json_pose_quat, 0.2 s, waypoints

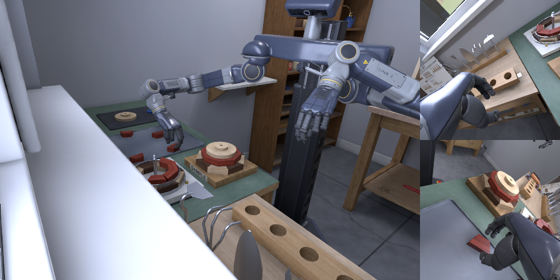R 451 -334 42, 0 0 -100, -7 100 0, 38, tips 15 20 124, 24 73 126, 7 73 125, -10 40 66, -21 39 60. L 412 191 235, 0 0 -100, -100 0 0, 30, tips 15 -24 124, 24 -69 125, 7 -70 125, -10 -40 66, -22 -39 59. Base. Camera 1125 443 533, -69 -59 -42, -66 75 4
{"right": {"position": [0.451, -0.334, 0.042], "rotation": [0.001, -0.035, 0.999, 0.001], "gripper": 0.038, "thumb": [0.015, 0.020, 0.124], "index": [0.024, 0.073, 0.126], "middle": [0.007, 0.073, 0.125], "ring": [-0.010, 0.040, 0.066], "little": [-0.021, 0.039, 0.060]}, "left": {"position": [0.412, 0.191, 0.235], "rotation": [0.001, 0.706, -0.708, 0.000], "gripper": 0.030, "thumb": [0.015, -0.024, 0.124], "index": [0.024, -0.069, 0.125], "middle": [0.007, -0.070, 0.125], "ring": [-0.010, -0.040, 0.066], "little": [-0.022, -0.039, 0.059]}, "base": [0.000, 0.000, 0.000]}

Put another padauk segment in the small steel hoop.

{"right": {"position": [0.451, -0.334, 0.031], "rotation": [0.001, -0.034, 0.999, 0.001], "thumb": [0.015, 0.021, 0.125], "middle": [0.007, 0.074, 0.125], "ring": [-0.010, 0.040, 0.065]}, "left": {"rotation": [0.001, 0.706, -0.708, 0.001], "thumb": [0.015, -0.025, 0.124], "index": [0.024, -0.070, 0.125], "little": [-0.021, -0.039, 0.059]}}
